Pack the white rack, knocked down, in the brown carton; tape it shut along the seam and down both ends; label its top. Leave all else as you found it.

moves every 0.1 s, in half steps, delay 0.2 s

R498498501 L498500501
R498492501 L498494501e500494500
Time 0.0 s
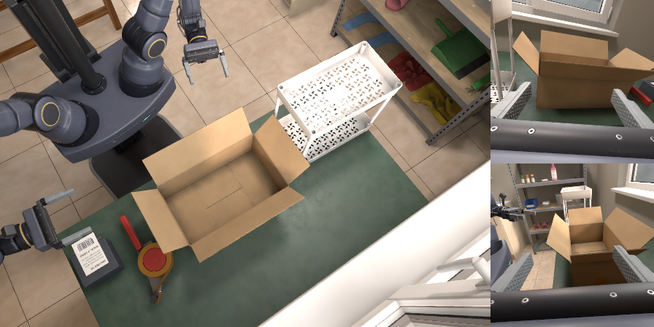C570 R402749307586512550551500414110e331685327 L482766420531514406406489468110e467681483

R498480501e500480500 L498480501e500480500
R499464503e500466500 L499464503e500464500
R499458503e500458500 L499456503e501458502
R498462501e501462497 L499462503e502462503
R500478500e501478497 L500478500e504478502
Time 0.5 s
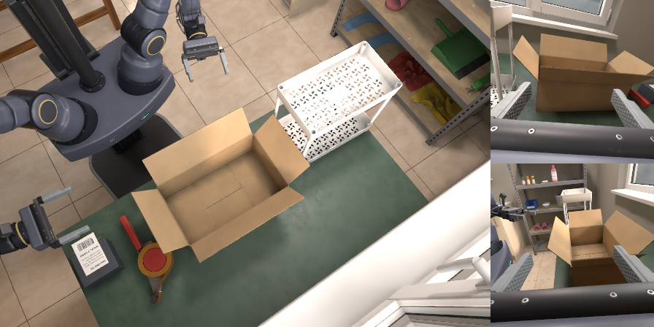C570 R402744307586512550551500414110e331681327 L482761421531514406406489468110e466676482

hold
hold
hold
hold
hold
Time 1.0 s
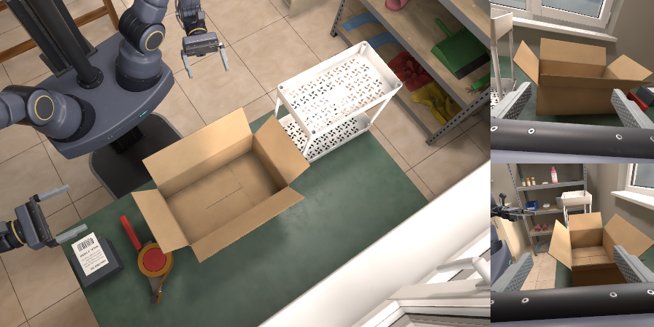C570 R402740307586512550551500414110e331676327 L482757420531514406406489468110e467671483

B500502499
B500509498
R499498503 L499498503 B500519495
B500529493
B500538490
B501545488
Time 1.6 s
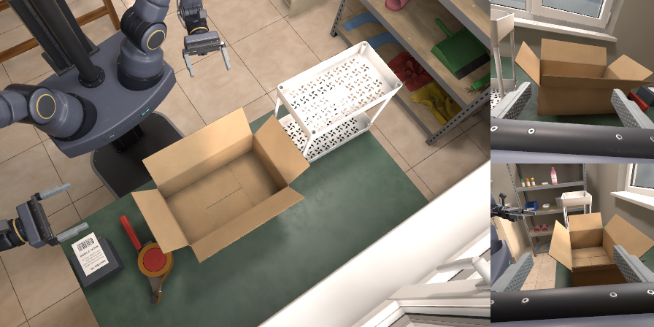C570 R403740309586512550550500413110e333676330 L484757422530514406406489468110e470671485

B501553486
B501559485
B501564483
B501569481
B501568482
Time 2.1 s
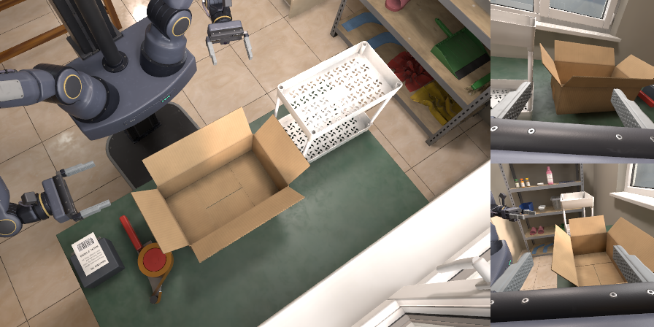C570 R415740323588512546546500411110e348676349 L501757433526514405405489472110e491671497

B501570482
B501570482
B501567482
B501563483
B501559484
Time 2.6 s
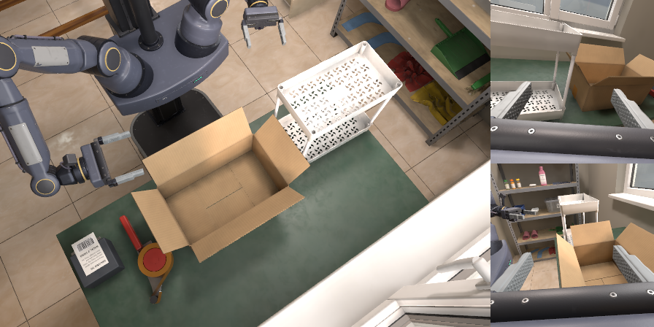C570 R438740347591512539540500408110e371676376 L531757450519514403403489479110e524671514

B501552487
B500544489
B500536490
B500526493
B500517496
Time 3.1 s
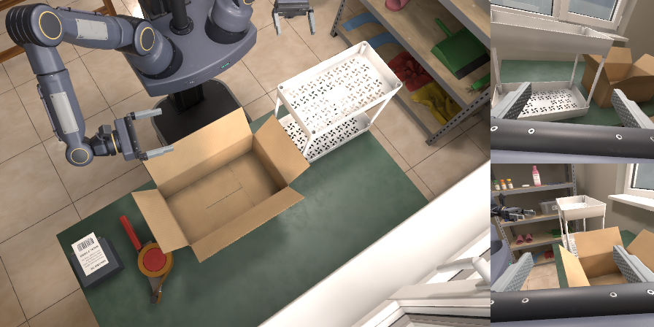C570 R457740364593512535535500406110e390676396 L555757462514514402402489485110e551671525

hold
hold
hold
hold
hold
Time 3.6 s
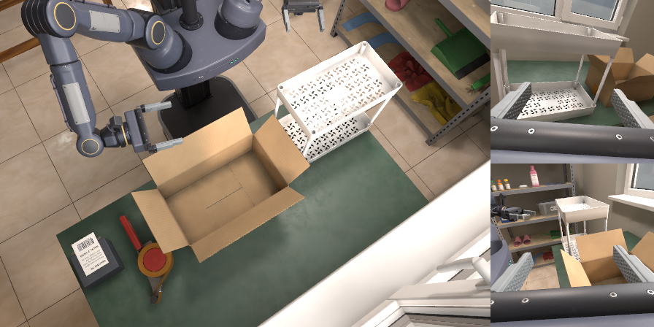C570 R462740368594512533533500406110e396676401 L562757465512514402402489486110e558671528

hold
L498502501
L498508497503502501500
L497516492505504504500e506506508
L495526489509504506500e509512513
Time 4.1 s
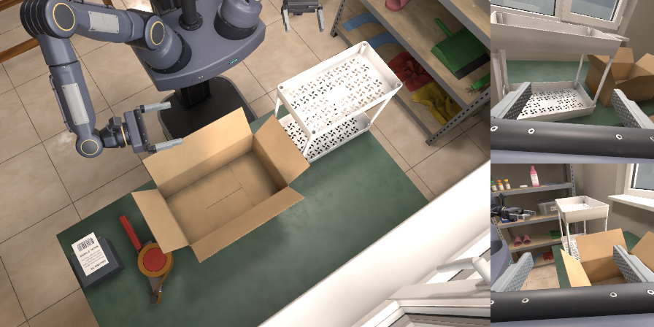C570 R461740368594512533533500406110e396676401 L561757464512514402402489486110e558671528

L494534484512504507500e512518518
L492540481513506508500e514522522
L490544478514508507500e517526525
L491548475517508508500e517530529
L489548473518510509500e518534534
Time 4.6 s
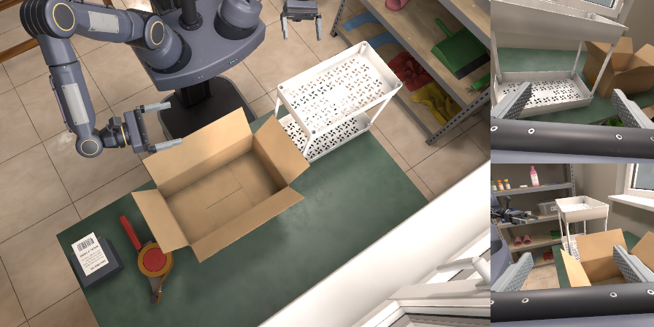C570 R461740368594512533533500406110e396676401 L560763461508521403402486489110e561675532

L489546473520508508500e516538538
L491540472519508507500e514540539
L491536472519508504500e511544541
L495530474519506504500e507546543
L500522478518502502500e504546543
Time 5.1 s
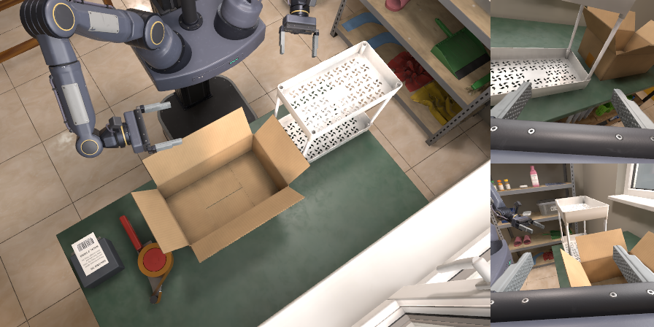C570 R461740368594512533533500406110e396676401 L558776454499536407402480493110e566685542

L504514481519502499500e501548545
L507506486519500499500e497550545
L513500491516498499500e494550542
L516496494515498497500e492548539
L519492499515496497500e488546537
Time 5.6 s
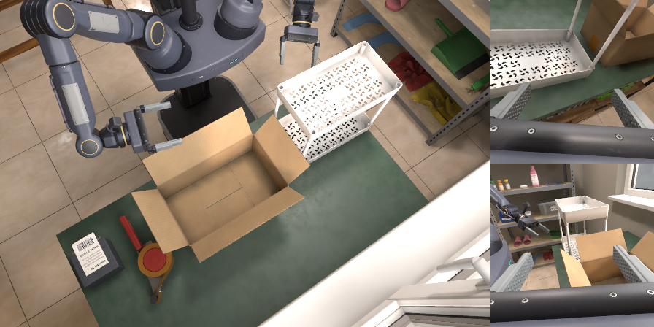C570 R461740368594512533533500406110e396676401 L558782447494553415403478493110e567698553

L518488505513494498500e487544535
L517486508512494497500e488538529
L517486511509494496500e488534525
L514486510508496497500e489528519
L511488509506496498500e491522516
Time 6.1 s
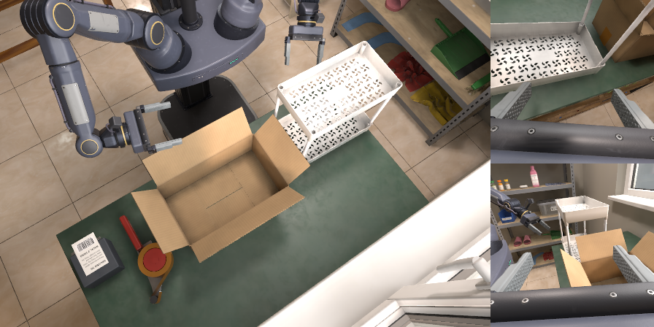C570 R461740368594512533533500406110e396676401 L563780446499564423403482487110e564710563

L507492507503496498500e493516512
L504494507503498498500e496510508
hold
hold
hold
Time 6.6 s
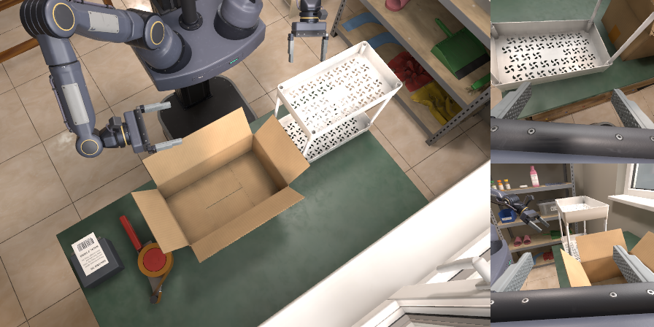C570 R461740368594512533533500406110e396676401 L565778448502567426403484483110e562715567

R536486522493502514460 L503506501499502498460
R574474542486502529460 L504512499499504498460
R593466556480502535460 L507516503499506498460
R590466555480502535500 L507516503499506498460
R588466552480502535460 L507514500498506497460
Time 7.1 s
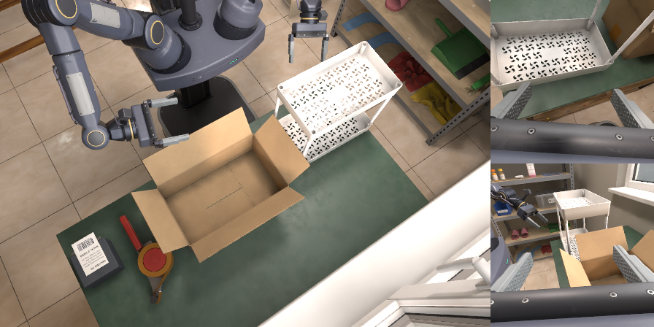C570 R466738370593520532533499406110e399669408 L566779448502568426402485483110e563717567

R587468550480502535460 L506514498498506497460
R588470552480502535465 L506514501498506497460
R589474551483502536500 L506514501501506497460
R588480549484500534500 L506514501501504497467
R593484549483500536500 L506516498501504497500
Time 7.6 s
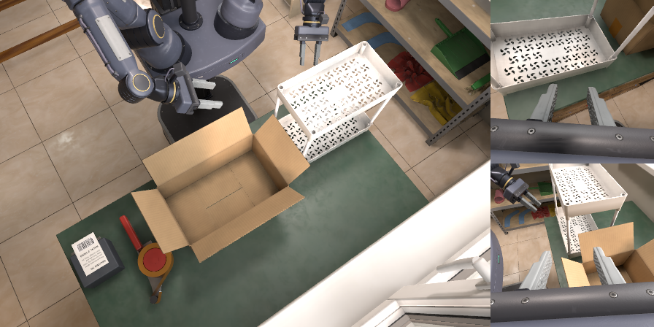C570 R493729386579557523533492406050e405659428 L568783448499566425401488490033e564722567

R593490549483500533500 L506516498498506497500
R595494549485498532500 L505516497498506497500
R593502549485498532500 L503516498498506497500
R592508547485498532500 L505514497499504496500
R594512548487496531500 L505514497499504496500
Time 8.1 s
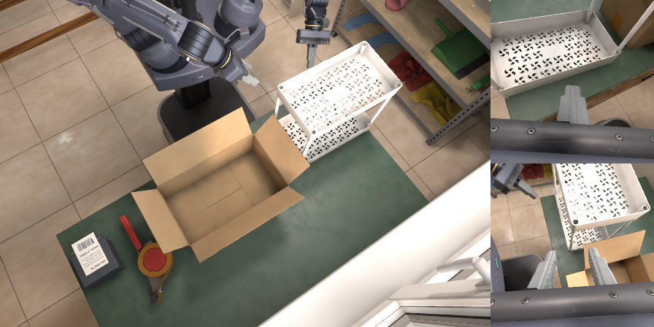C570 R518726399557581513537488408044e412661418 L570788448497566425401490495000e565727567

R595516545487496531500e641524466 L504514495499504496500e508520497
R594520548488496529500 L500516493498502494500
R592520547487496528500 L499514491498500494500
R592520547488494529500 L498512489498500494500
R593520546490494528500 L498512489498500494500
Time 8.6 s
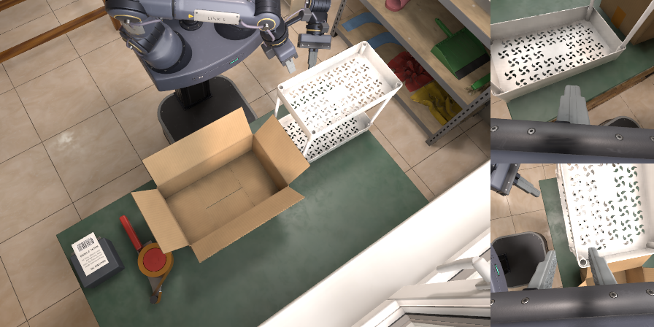C570 R543729412532595504544489411044e446666407 L571792447498565424400494498000e567732566

R584520540491494526500 L496510491
R575516537490494521500 L494510492499498496500
R555512528492496517500 L496506493499498496500
R524504515 L497502495
L496498498
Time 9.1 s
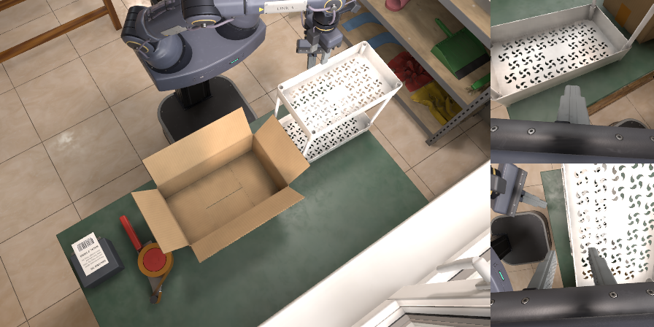C570 R567735423507600496551493414044e485681419 L571796444501564424400499498000e570738564

hold
R497498499
hold
hold
R496496501 L496498501
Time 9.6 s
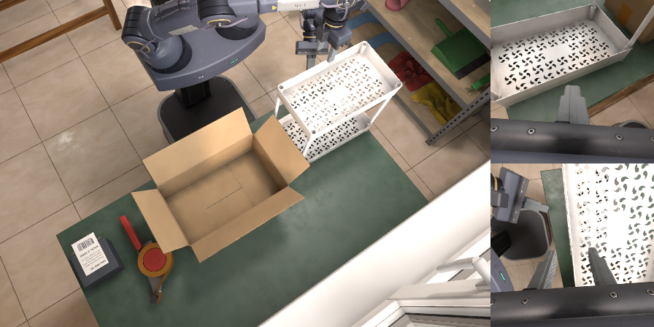C570 R570736425503600494552494415044e490685423 L571796443502564423400500497000e570740564

hold
hold
R497500502
hold
L497502495
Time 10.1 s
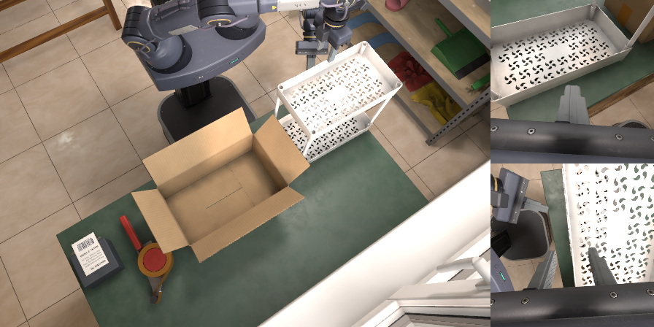C570 R570736425503600494552493415044e490685423 L571796443502564423400500497000e570740564

R497506499 L501518466502496499500
R496514498 L506536433507492500500
R498520497 L509544417513490501500
R498520497 L509544420520488501500e565578389
R497520499e502508489 L510540428526484502500
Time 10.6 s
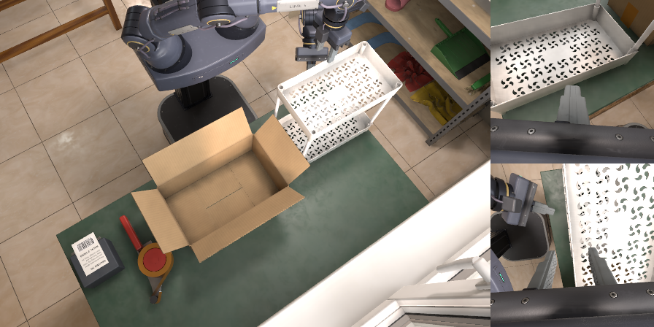C570 R570737425503600494552493415044e490685423 L572799439503565424400500496000e576751557

R497518499 L509538438528484503500
R497518499 L508542454528486503500
R497518499 L506548465527488504500
R497518499 L505546475522492504500
R497518499 L503540483518494502500e508514447
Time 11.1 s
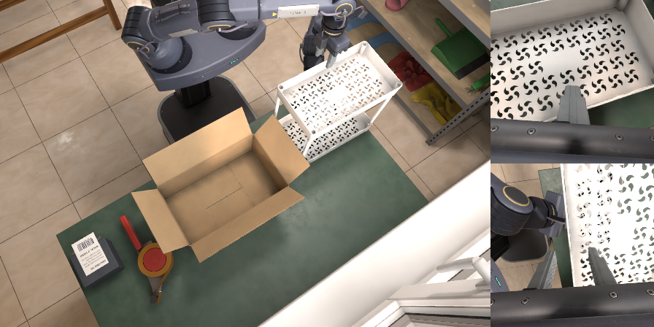C570 R571743424503600494552493415044e490686420 L575812418510581442402500482000e591763527

R497520499 L501532490e502516470
R497518499500500500460 L498524494504498499500e498514487
R497510502500500500460 L499518498
R497504502499500498460 L499520498
L499522498
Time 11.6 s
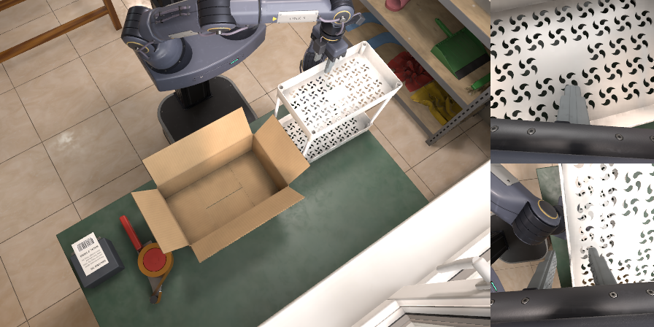C570 R571748424503600494552493415044e491687419 L576822414511588454403500477000e593766515

R499500498500500500469 L500522500501500502500
hold
hold
hold
hold
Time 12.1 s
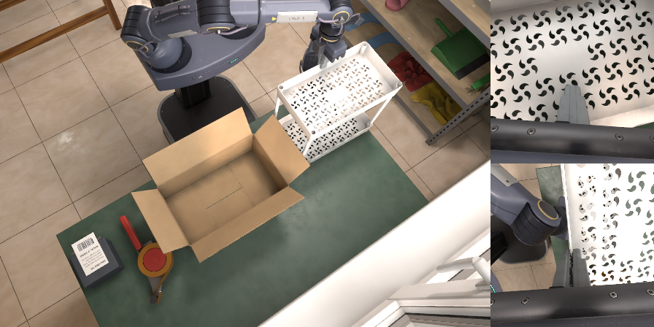C570 R570749424503600494552493415002e491687419 L576822414511588453403500477000e593766515

R498490501
R497480502
R497470502
R497460502
R497450502
R498468501
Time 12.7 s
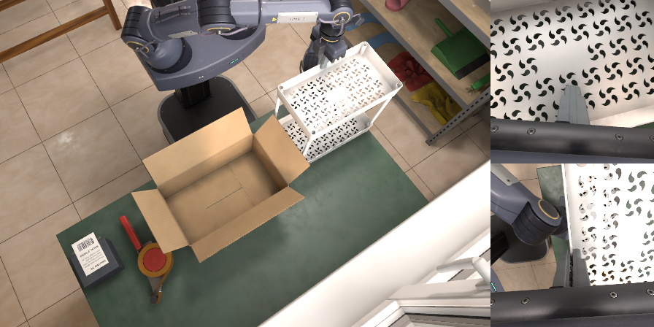C570 R571748424503600495552494415002e491687419 L576822414511588453403500477000e593766515

R498476501
R499476498
R499464498
R499458498 L498522501
R499470498
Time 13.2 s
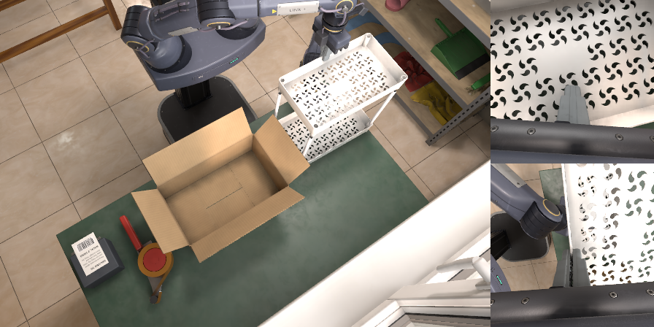C570 R570739425503600494552493415002e490685422 L576822414511588453403500477000e593766515

hold
hold
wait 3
R498498497
hold
hold
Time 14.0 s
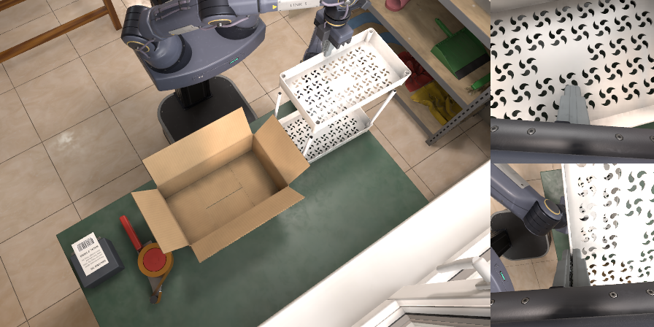C570 R570734425503600494552493415002e491685423 L576822414511588453403500477000e593766515

hold
R462498472 L498504501
R428496447e426454443 L499486498
R408494431 L506474487497506499500
R410494437 L511470473489512498500
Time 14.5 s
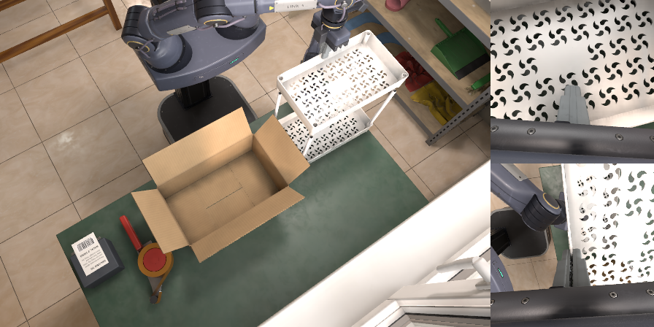C570 R568734423503600494552493415002e488683421 L576822414511588454403500477000e593766515

R410496437 L521478462483518497500e499498503
R412496436 L524490457482520498500e497506499
R413496435500500500500 L521504462484518498500e496512498
R411496435 L516516473487514499500
R412498436500498500500 L506522487
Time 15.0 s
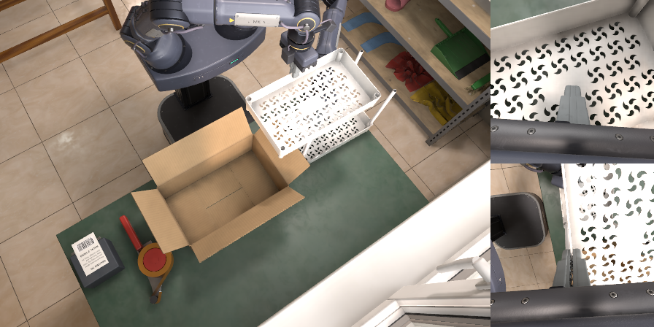C570 R543734403504600494552493415002e465672408 L582817405505582444400500490000e594764514

R412496436 L502522496497502499500
R412496436e429490487 L499518498
R412496436 L498516497
R413498435 L498522497
R413500435 L498528497
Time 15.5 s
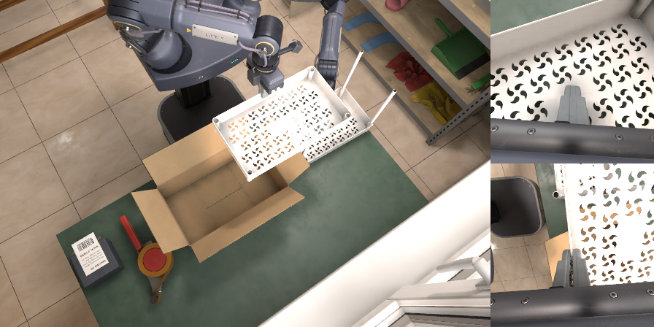C570 R520733386504600495553494415002e444667404 L583821402503579439400500495000e593767514

R415506434501500502500
R418514435
R422532437501500502500
R425546442502500503500
R433562446
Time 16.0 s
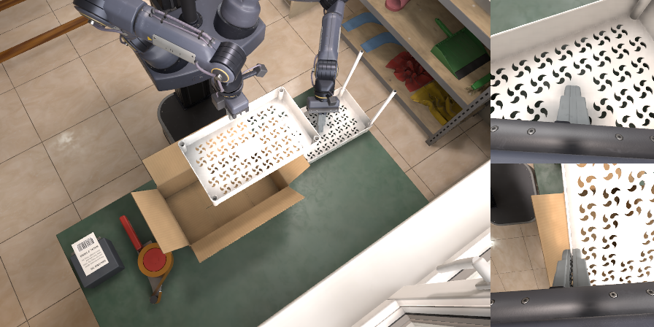C570 R500734371503600496553495415002e428665404 L583821402503579438400500495000e593767514

R446572455504500502500
R456582462505500504500e492522467
R467582472505500504500
R479578483504500502500
R492568496504500502500
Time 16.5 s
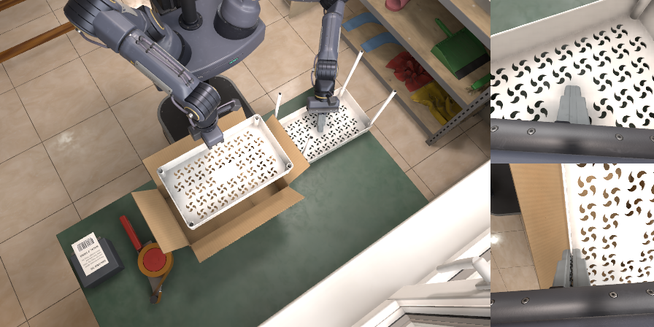C570 R483754357500600500553500415002e423668400 L583821402503579438400500495000e593767514

R500544500
R502514499
hold
hold
hold
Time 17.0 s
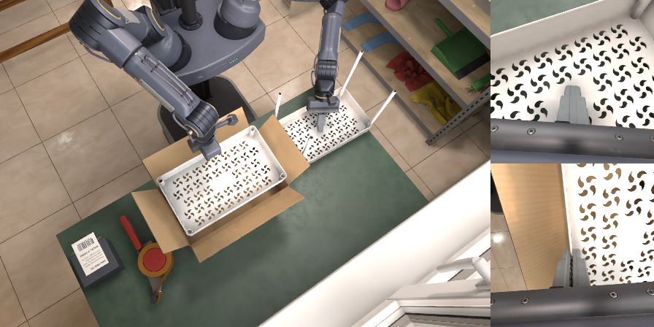C570 R481766355498600503553503415002e425673394 L583821402503579438400500495000e593767514

hold
R502498499
hold
R503500498
R502500499
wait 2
R502534499500500500500
R502568499501500502500
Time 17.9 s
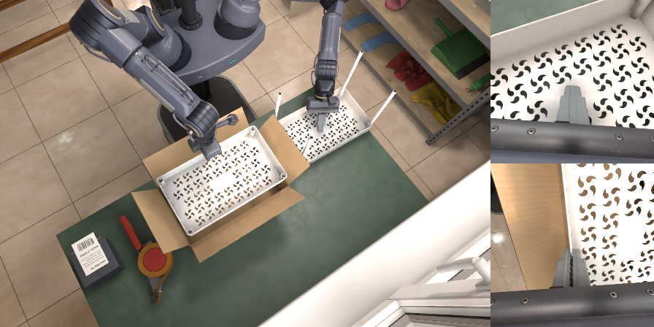C570 R481766355498600503553503415002e425673394 L583821402503579438400500495000e593767514

R500586500504500502500
R501578497503500501500
R499572498504500502500e516536463
R500564500504500502500e516538466
R500562500504500502500
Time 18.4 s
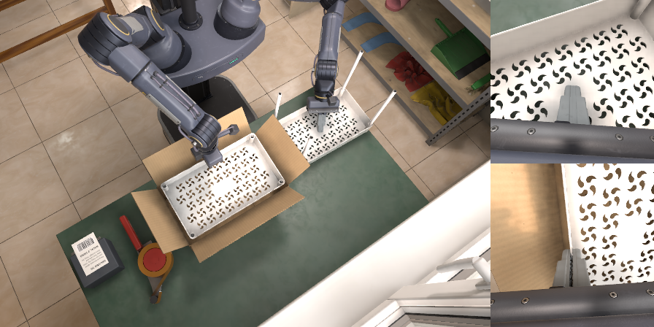C570 R482782355497600505553506416002e430678387 L583821402503579438400500495000e593767514

R500560500504500502500
R500556500505500504500
R498552501505500504500
R501540502508500504500
R499528503509500506500
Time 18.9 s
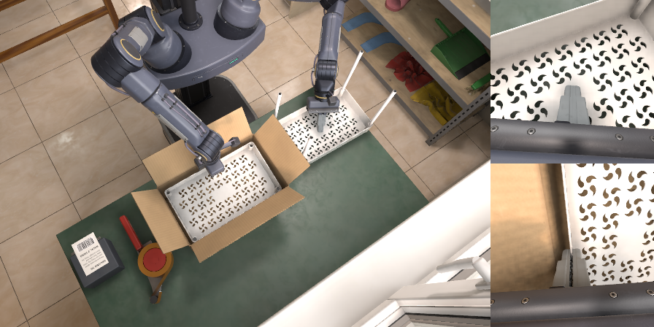C570 R481798355494599510553511416002e435688379 L583821402503579438400500495000e593767514

R498524501512500507500
R497526502517500511500
R497526502521500513500
R496526505522500514500
R496526505522500514497
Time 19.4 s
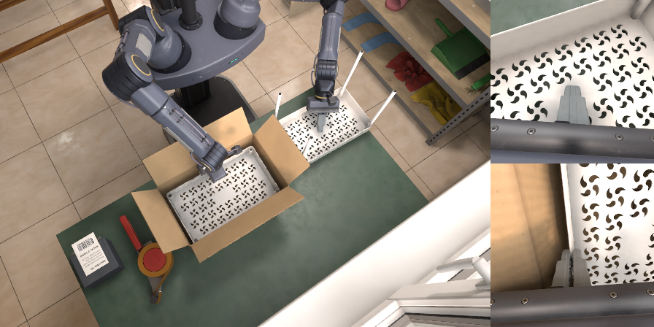C570 R482807356489598517552521417003e439696374 L583821402503579438400500495000e593767514

R498526504521500513508
R498518504516500509500
hold
R498502501
hold
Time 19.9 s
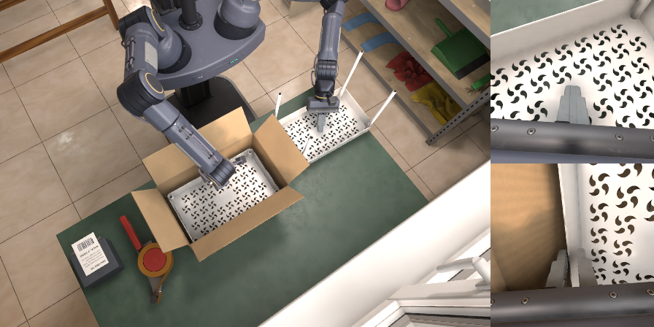C570 R481813356480593532549538422013e444706370 L583821402503579438400500495000e593767514

hold
R504474492e494492502
R513450484499502498500e490480507
R526442485497508488500
R535452498496514479500
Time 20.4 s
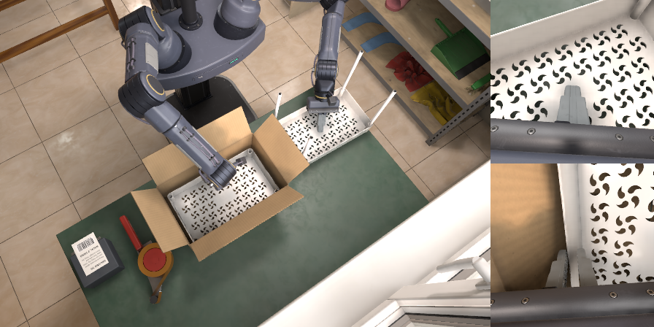C570 R481811356479592533549539422013e444707370 L583821402503579438400500495000e593767514

R538464506494518473500
R540470509493518468500
R538474511492520467500
R539472512492520467500
R539474512495520467500
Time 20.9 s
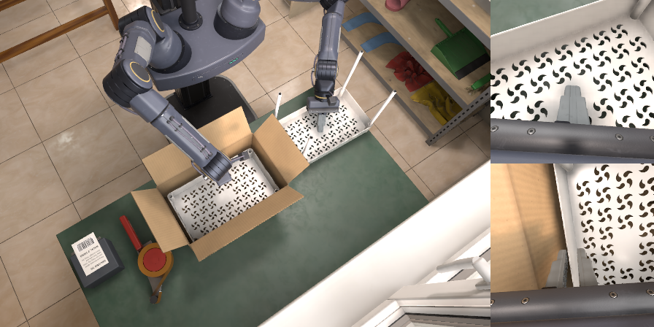C570 R490799355501595530546526415013e437698373 L583821402503579438400500495000e593767514

R541472511495520467500
R541470511493520468500
R544466516493520468531
R550462524497520466500e462490511
R559456535498522465500e466490511
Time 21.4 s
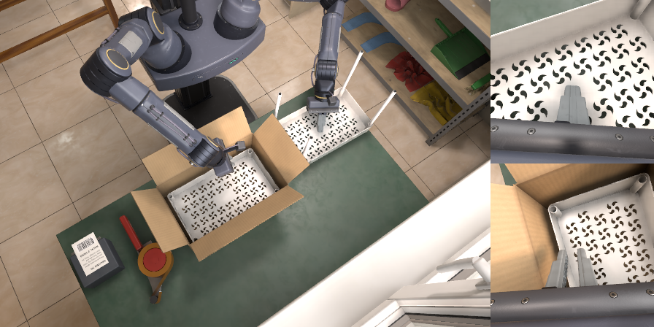C570 R501792359534592521534508406013e426691377 L583821402503579438400500495000e593767514

R567448547499520467500e480486513
R575442558501520468500e492484513
R569444564503518469500e496486512
R560446568505518468500e494490509
R547450570504518466500
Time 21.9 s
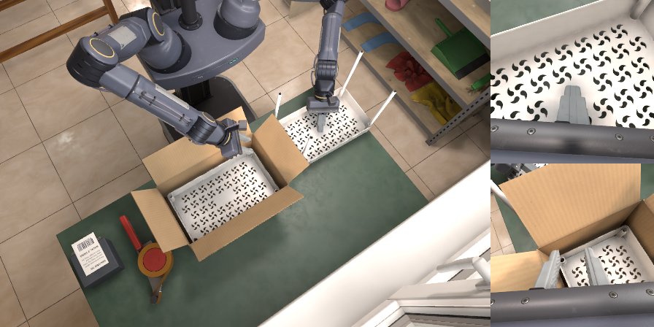C570 R517779369563577510517499401041e419687380 L583821402503579438400500495000e593767514

R534454569501520466500
R520462566498520465500
R510466565498518465500
R506468563498518465500
R508470559499518467500e523538470
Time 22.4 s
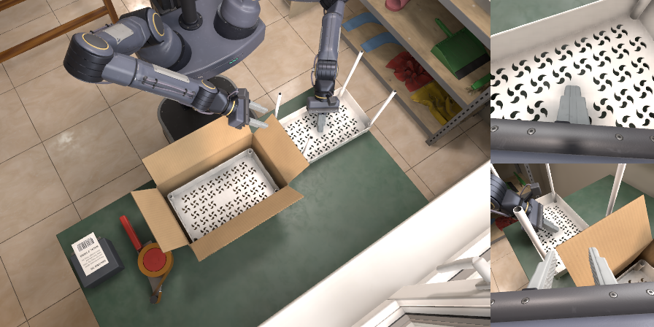C570 R528766388584555498499498400044e417687381 L583821402503579438400500495000e593767514

R524482544499514474500e548540468
R542496523499508481500e564542469
R552510506e563536475
R550514496501502497460e552528484
R532510493500502500460
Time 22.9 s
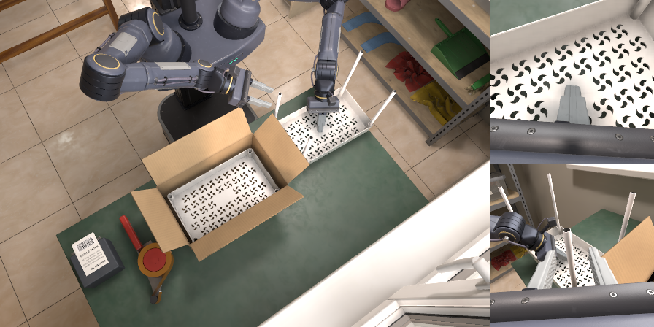C570 R533761401594532486486500401044e425697373 L583821402503579438400500495000e593767514

R511504495500500500460
R501502497500500500461
hold
hold
hold
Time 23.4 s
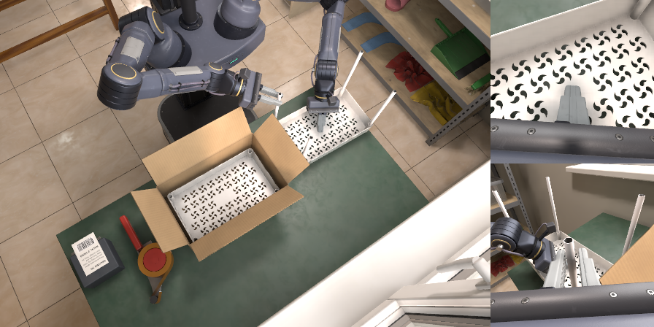C570 R540763401594531485485500401017e433700371 L583821402503579438400500495000e593767514

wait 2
R500492500
R500482500
R500474500
R498476501 L498530501
R500478500
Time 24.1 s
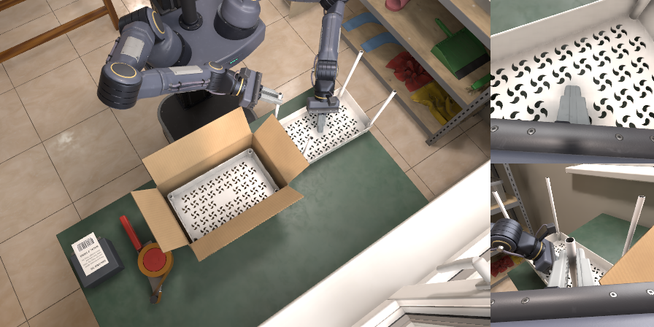C570 R540761401594531485484500401010e432699372 L583821401503579438400500495000e593767514

R500478500
R502478499
R502474499
R500464500
R499458498
